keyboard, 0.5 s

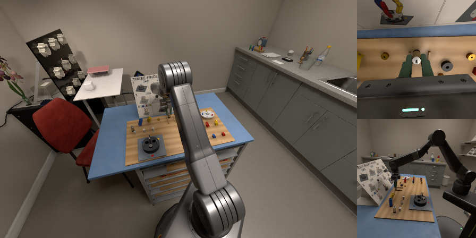R -71 623 731, 1 100 0, 95 0 32, 18. Base. Head 31 43. Camera 675, 0 68 73, 100 0 0

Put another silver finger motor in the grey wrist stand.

> a13 r47 s33 q2 x18
